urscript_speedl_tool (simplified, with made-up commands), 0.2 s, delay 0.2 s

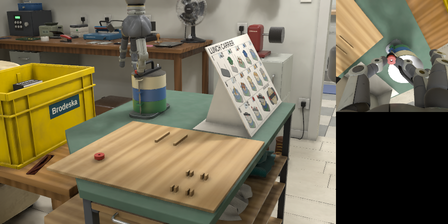R -107 235 1266, -1 100 -1, -36 0 93, 20, tips 0 -24 175, 30 104 172, 0 19 178, -30 107 171. Base. Camera 415, -1 30 95, 100 2 0

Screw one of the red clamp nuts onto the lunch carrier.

speedl(in_tool([0.000, -0.001, -0.002, 0.02, -0.02, -1.94]), a=5)
rq_move(211)
set_thumb([0.000, -0.013, 0.001])
set_index([0.000, 0.000, 0.000])
set_middle([0.000, 0.014, 0.002])
set_ring([0.000, 0.000, 0.000])
set_base([0.000, 0.000, 0.00])
